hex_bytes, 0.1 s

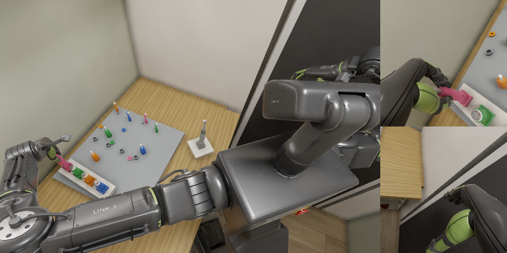R 459 497 536, 0 100 1, -57 0 82, 96, tips 15 -12 123, 21 106 124, 4 106 125, -13 107 122, -28 104 102. L -485 692 339, 0 100 0, 59 0 -81, 14, tips 15 -31 124, 24 -58 125, 7 -62 125, -10 -43 56, -22 -42 51. Base. Camera 848, 4 81 58, 100 -5 0

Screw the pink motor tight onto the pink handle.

8008008008008008000008008008008008008008008008008008008008008008007F97FE7FE80180293EFFD800800800800800800800800800800800800800800800800800800
